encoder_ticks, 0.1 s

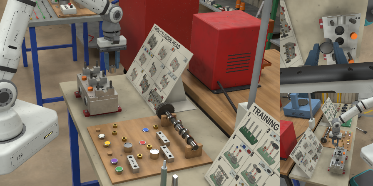R joints -68 20 105 0 55 112, 243 460 192, 1 0 -100, -68 -73 0, 31. Torso joints 491. Base. Camera 1042 -884 871, -40 80 -46, 89 46 2
1269,2271,3246,2044,2674,3318,31,491,0,0,2048

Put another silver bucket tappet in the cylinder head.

1199,2274,3240,2048,2677,3386,0,491,0,0,2048
